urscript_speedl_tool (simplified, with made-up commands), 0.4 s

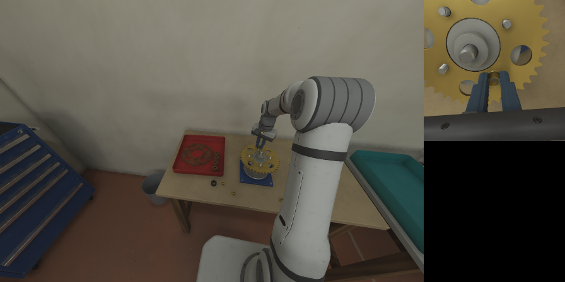R 259 533 551, 0 100 0, -79 0 61, 14. Base. Head 10 42. Camera 703, 0 67 74, 100 0 0

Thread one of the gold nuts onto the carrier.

speedl(in_tool([-0.019, 0.002, 0.013, 0.00, 0.00, 0.00]), a=5)
rq_move(254)
set_base([0.000, 0.000, 0.000])
set_head([0.00, 0.00])
